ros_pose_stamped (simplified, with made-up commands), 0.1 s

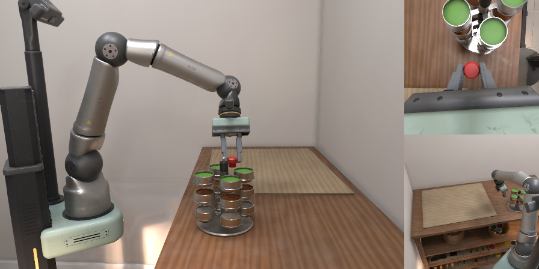R 421 -297 147, -18 -38 -91, -90 44 0, 30. Base. Camera -73 -1094 406, 44 88 -19, 89 -45 -3
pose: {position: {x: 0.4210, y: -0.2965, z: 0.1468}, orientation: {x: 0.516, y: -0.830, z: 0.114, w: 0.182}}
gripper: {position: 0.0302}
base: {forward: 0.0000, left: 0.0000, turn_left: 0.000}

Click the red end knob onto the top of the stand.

pose: {position: {x: 0.3923, y: -0.3277, z: 0.1884}, orientation: {x: 0.514, y: -0.830, z: 0.114, w: 0.184}}
gripper: {position: 0.0195}
base: {forward: -0.0001, left: -0.0001, turn_left: 0.000}
